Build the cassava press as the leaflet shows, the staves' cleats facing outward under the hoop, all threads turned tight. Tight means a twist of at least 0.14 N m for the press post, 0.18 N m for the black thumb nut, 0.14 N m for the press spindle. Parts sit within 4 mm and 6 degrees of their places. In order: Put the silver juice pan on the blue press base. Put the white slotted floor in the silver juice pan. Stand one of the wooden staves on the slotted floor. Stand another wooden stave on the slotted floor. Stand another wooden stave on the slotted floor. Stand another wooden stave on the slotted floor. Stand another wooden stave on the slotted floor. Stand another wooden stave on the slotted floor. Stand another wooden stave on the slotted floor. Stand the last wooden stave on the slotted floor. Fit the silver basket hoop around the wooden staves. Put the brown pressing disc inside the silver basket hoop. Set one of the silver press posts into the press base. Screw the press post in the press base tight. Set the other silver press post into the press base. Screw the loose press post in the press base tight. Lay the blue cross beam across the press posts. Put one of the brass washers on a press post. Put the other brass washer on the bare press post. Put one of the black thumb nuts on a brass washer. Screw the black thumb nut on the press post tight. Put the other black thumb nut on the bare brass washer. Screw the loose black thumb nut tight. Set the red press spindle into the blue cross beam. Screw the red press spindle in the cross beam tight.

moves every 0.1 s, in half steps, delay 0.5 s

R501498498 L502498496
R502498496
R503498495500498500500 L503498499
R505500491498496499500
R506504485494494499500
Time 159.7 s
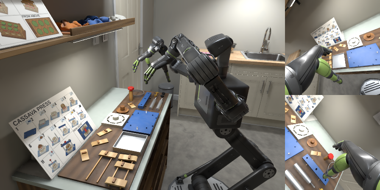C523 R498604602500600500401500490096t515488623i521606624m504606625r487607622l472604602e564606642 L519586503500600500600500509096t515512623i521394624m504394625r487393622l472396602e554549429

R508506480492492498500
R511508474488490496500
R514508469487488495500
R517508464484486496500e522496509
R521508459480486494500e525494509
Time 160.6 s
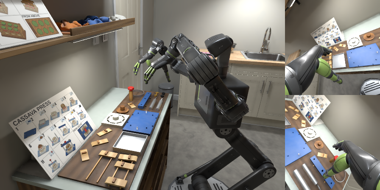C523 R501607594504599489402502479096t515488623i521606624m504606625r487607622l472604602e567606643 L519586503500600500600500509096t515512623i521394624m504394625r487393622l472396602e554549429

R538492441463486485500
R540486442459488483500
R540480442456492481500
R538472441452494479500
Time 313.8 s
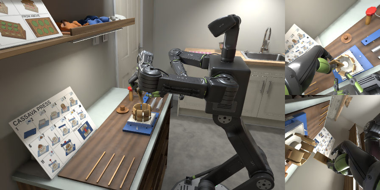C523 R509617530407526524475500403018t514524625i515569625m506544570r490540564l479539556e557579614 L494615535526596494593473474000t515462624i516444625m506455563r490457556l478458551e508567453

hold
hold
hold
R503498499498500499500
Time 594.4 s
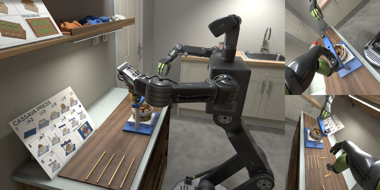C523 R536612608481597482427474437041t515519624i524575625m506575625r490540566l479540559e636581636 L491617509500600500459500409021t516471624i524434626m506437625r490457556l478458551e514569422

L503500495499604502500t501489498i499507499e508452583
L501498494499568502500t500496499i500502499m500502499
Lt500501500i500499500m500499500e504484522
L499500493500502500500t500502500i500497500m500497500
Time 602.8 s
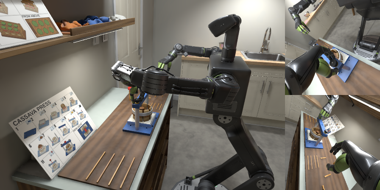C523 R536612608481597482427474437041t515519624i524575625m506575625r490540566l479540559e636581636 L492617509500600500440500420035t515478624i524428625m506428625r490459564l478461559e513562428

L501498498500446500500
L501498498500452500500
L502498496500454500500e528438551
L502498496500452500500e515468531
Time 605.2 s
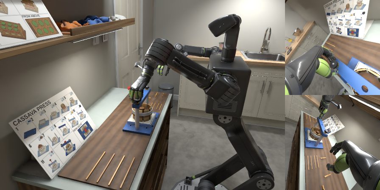C523 R536612608481597482427474437041t515519624i524575625m506575625r490540566l479540559e636581636 L491617508500600500570500572027t515479624i524437625m506437625r490460566l478461560e518539456

Lt501491498i499505498l501500497
Lt501490499i499506499m500506498r500500497l501500497
Lt501491499r500500497
Ll501500498
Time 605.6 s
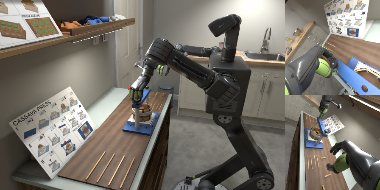C523 R536612608481597482427474437041t515519624i524575625m506575625r490540566l479540559e636581636 L491617508500600500570500572025t515479624i524438625m506440626r490460566l478461560e518539456

Lt501490498r500500497l500500498
L501498498502516501500t502484496i499509497m500508497l500500498
L503498499502542501500t502478494i498512496m499511495r500499497l500499498
L502498501502570501500t502477493i498513495m499512495
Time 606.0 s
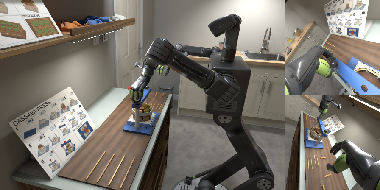C523 R536612608481597482427474437041t515519624i524575625m506575625r490540566l479540559e636581636 L492617508500600500570500571022t515476624i524438625m506439625r490460563l479461557e518539456

L500498500503592499500l500499499
L503498499501606498500t502479494i498512496m500510495r500499499l500499499e507512400
L503498499500610500500t502477493m500511495l500499499
L503498499502608501500t502474492i498514495m500512495r499499499l500499499e516528400
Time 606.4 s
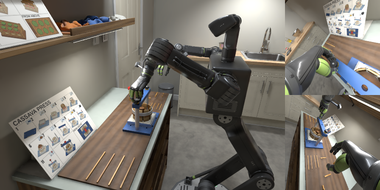C523 R536612608481597482427474437041t515519624i524575625m506575625r490540566l479540559e636581636 L491617508500600500573500568021t515476624i523439626m506440625r490460559l479461554e518539455

L505498498502602501500t502472490i498516494m500513494r499499499l500499499
L505498498500594500500t502470489i498517493m500514493
L504500497500582500500r500499499
L504500497501574498500e505524469
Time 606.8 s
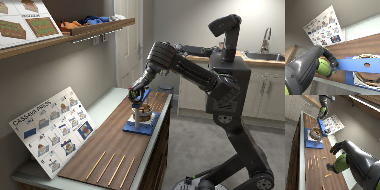C523 R536612608481597482427474437041t515519624i524575625m506575625r490540566l479540559e636581636 L491617509501600501599499512020t515475624i523439626m506441625r490459557l479460552e519540439

L504498497501572498500
L504498497501572498500e487564477
L505500496501572498500
L505500496501572498500
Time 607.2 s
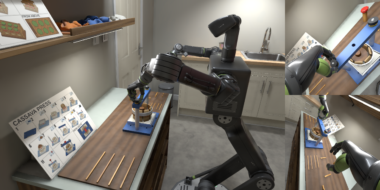C523 R536612608481597482427474437041t515519624i524575625m506575625r490540566l479540559e636581636 L491617509500600500580500441020t515474624i524439626m507440625r490458556l478458551e522547421

L505500496498580499500
L505500496498590499500
L503500495499598497500t504472490m498516492
L504500493499606497500e463528580
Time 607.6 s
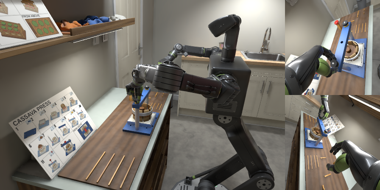C523 R536612608481597482427474437041t515519624i524575625m506575625r490540566l479540559e636581636 L491617509500600500532500405019t515474624i525439625m508440625r490457556l478458551e521559414

L504498493498610499500e467514593
L502498492498612499500e472504605
L502498492498612499500e479502609
L499498493497612501500e486502608
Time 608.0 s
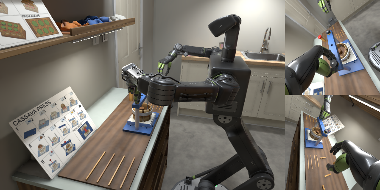C523 R536612608481597482427474437041t515519624i524575625m506575625r490540566l479540559e636581636 L492617510500600500472500404019t515474624i525439626m508439626r490457556l478458551e515569422

L499498493497612501500e496484602
L498498495497608501500t503475492i496515494m498515493e506458591
L498498495497578501500t501488497i498507498m499507497e509456564
Lt500501500i501500500m500499500
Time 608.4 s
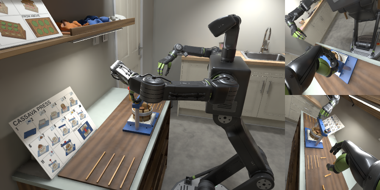C523 R536612608481597482427474437041t515519624i524575625m506575625r490540566l479540559e636581636 L492617510500600500416500445020t515474624i525439626m508440625r490457556l478458551e510571436

Lt499503500i501498500m500497500
L498498495497494501500t499504500i500496500m501496500
L498498495497478501500t500508499i500490499m500489499r500502502l500501501
L500498496499456502500t500503500i499490499m499489499r500502506l501502505
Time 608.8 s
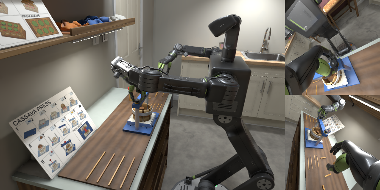C523 R536612608481597482427474437041t515519624i524575625m506575625r490540566l479540559e636581636 L493617509500600501403500524020t515474624i525438626m508440625r490457556l478458551e508568456

L502498496499430502500t500500501i499495499r500500505l500501504e499498454
L504498497499406502500t500497500i499500500m499499500r500500503l501502504
L501498498500392500500t500498500r500500502l501502503e507492413
L501498498500388500500r500500502l501501503
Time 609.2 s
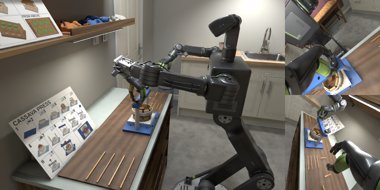C523 R536612608481597482427474437041t515519624i524575625m506575625r490540566l479540559e635581636 L492617509500600501407500536026t515477624i525435626m508436626r490457556l478458551e509565459

L501496498500390500500m500501500r500500502e523486401
L503496499502388501500r500500502e531478403
L503496499502390501500r500500502l500500501
L502498496503390499500r500500502l500500501e542454429
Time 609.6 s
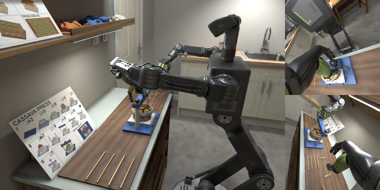C523 R536612608481597482427474437041t515519624i524575625m506575625r490540566l479540559e636581636 L492618509499600499401499489038t515479625i524427625m507426625r490459561l478460555e509565449

L501498498503398499500l500500501
L501498498502412501500r500501501
L503498499502422501500e537416506
L503496499500434500500
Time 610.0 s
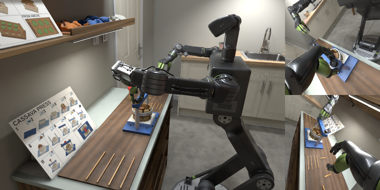C523 R536612608481597482427474437041t515519624i524575625m506575625r490540566l479540559e636581636 L492617509500600499449499414035t515479624i524428625m507428625r490459564l479461558e515560424

L501496498500446500500
L501498498500454500500
L502498496500456500500e530432554
L500498496500454500500e520458540
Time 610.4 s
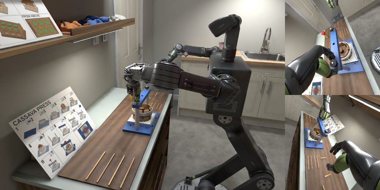C523 R536612608481597482427474437041t515519624i524575625m506575625r490540566l479540559e636581636 L492618509501600500511499401035t515479624i524428625m507428625r490459566l479461559e522550418

L500498496500448500500e506484523
L500498496500442500500e492504511
L499498497502440501500e481518506
L499498497502434501500e472528510
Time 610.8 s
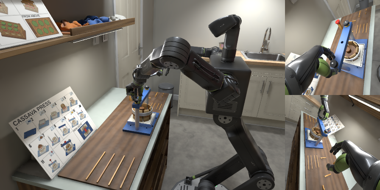C523 R536612608481597482427474437041t515519624i524575625m506575625r490540566l479540559e636581636 L492617509501600500550500414035t515479624i524428625m507428625r490460566l479461559e529532427

L501498498500414500500e460540529
L501498498500398500500e454540553
L502498496500390500500
L504498497498388499500t500496500i500504500m500504500
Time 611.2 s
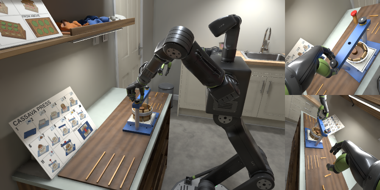C523 R536612608481597482427474437041t515519624i524575625m506575625r490540566l479540559e635581636 L492617509501600500582499442035t515479624i524428625m507428625r490460566l479461559e530528432

L505498498498390499500
L504500497500404500500t500499500i500504500m500504500e483526570
L502500496500444500500t500501500i500504500m500504500
L503500495t500502500i500504500m500504500
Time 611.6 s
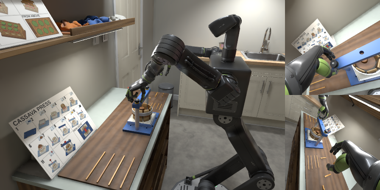C523 R536612608481597482427474437041t515519624i524575625m506575625r490540566l479540559e636580636 L491617509500600501600500505035t515479624i524428625m507428625r490460566l479461559e522534442

Li500504500m500504500
Li500504500m500504500
Li500504500m500504500
Li499500500m500505500
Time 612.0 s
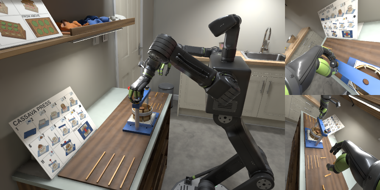C523 R536612608481597482427474437041t515519624i524575625m506575625r490540566l479540559e636581636 L491617509499600501575500566029t515476624i524432625m507432625r490460566l479461559e520537456

Lt500493499i499502499m500502499
Lt501483497i499507498m499506497r500499498l500499498
Lt502473492i498512496m499511494r500500497l501500497
Lt502474491i498513495m499513494r500500497l501500497
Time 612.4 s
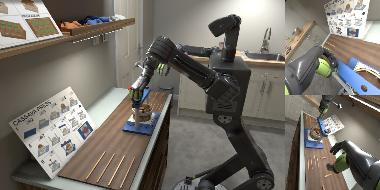C523 R536612608481597482427474437041t515519624i524575625m506575625r490540566l479540559e636581636 L492617508499600501569500572026t515478624i524437625m507436625r490460566l479461559e519538457

Lt502481494i498510496m500510495r500500497l501499497
Li499510497r500500497l501500498
Lm499510496r500500497l500500498
Lr500500497l500500498
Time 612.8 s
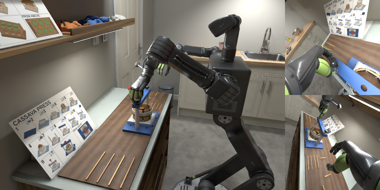C523 R536612608481597482427474437041t515519624i524575625m506575625r490540566l479540559e636581636 L492617508499600501570500572022t515475624i524438625m506437625r490459565l479461558e519538457

hold
Lt501481495r500499497l500499498
L502498496500504500500
L500498496501524498500
L500498496499548497500r499499499l500499499
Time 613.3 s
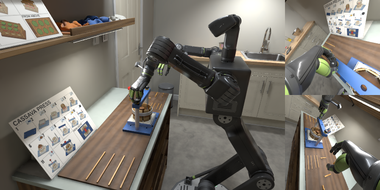C523 R536612608481597482427474437041t515519624i524575625m506575625r490540566l479540559e636581636 L492617508499600501570500572021t515474624i524438625m507438625r490460561l479461555e519538457

L500498496500572500500
L502498496500590500500t500479493r500499499l500499499
L502498496500598500500t500476492i498511496m500510495r500499499e508508412
L502498496500600500500t501473491i498513495m500512495r500498499
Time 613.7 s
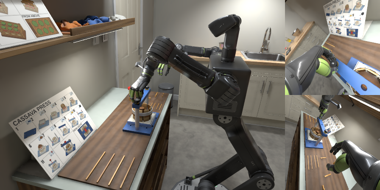C523 R536612608481597482427474437041t515519624i524575625m506575625r490540566l479540559e636581636 L492617509500600501572500569021t515474624i524439625m506438625r490459557l479460552e519538457

L502498496502600501500t501472490i497514495m500513494e512526405
L502500496502600501500t500472490
L502498496502592501500
L503498495500584500500e512526447
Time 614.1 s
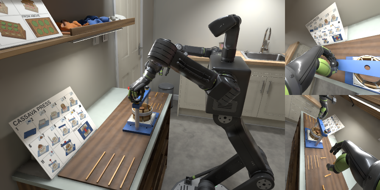C523 R536612608481597482427474437041t515519624i524575625m506575625r490540566l479540559e636581636 L492617509501600500598499520020t516474624i524439625m505438625r490458556l478458551e519538445

L502500496500578500500
L500500496502572501500e497542467
L500498496503570499500e486570470
L501500494501568498500e482576482
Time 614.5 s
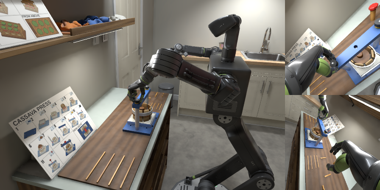C523 R536612608481597482427474437041t515519624i524575625m506575625r490540566l479540559e636581636 L492617509500600500587499450020t516473624i523438625m506438625r490457556l478458551e522543425

L501500494500562500500
L500500496500558500500t499473490i498515494
L500500496500556500500
L501498494501556498500
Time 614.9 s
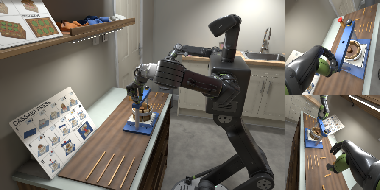C523 R536612608481596482427474437041t515519624i524575625m506575625r490540566l479540559e636581636 L492617509500600500547500412020t516473624i523438625m506438625r490457556l478458551e523550416

L501498494501556498500
L500500496500558500500t498474490
L500498496500558500500e479514541
L502498496498556499500
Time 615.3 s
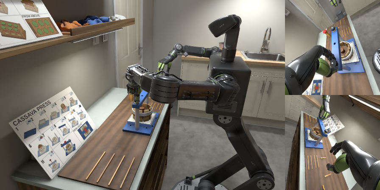C523 R536612608481597482427474437041t515519624i524575625m506575625r490540566l479540559e636581636 L492617509499600500504500400020t517473624i523438625m506438625r490457556l478458551e520562415

L502500496498556499500t495475491i498517494m500513494
L503498495500548500500
L503498495500534500500
L501498494500526500500
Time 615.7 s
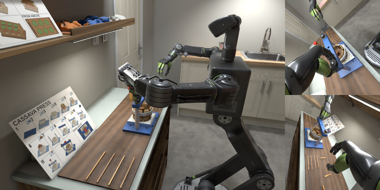C523 R536612608481597482427474437041t515519624i524575625m506575625r490540566l479540559e636581636 L492617509499600501463500407020t518473624i523437625m506438625r490457556l478458551e516568420

L501498494498522499500t493474491m500512495e494496524
L502498496498520499500
L502498496500520500500t491475491
L500498496500520500500
